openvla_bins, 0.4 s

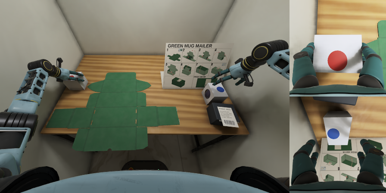R 451 -88 591, 0 35 94, -100 0 0, 109, tips 19 -62 131, 19 62 131, -19 62 131, -19 -62 131. L -495 -129 728, 0 4 100, 100 1 0, 106, tips 19 61 132, 19 -62 132, -19 -69 128, -19 69 128. Base. Head 0 54. Camera 1385, 0 -58 -81

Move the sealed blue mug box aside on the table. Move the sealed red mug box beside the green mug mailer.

128 128 128 128 128 128 248 128 128 128 128 128 128 128 128 128 128 128 128 129 130 131 128 128 128 209 128 128 128 128 128 128 128 128 128 128 128 128 128 128 128 128 128
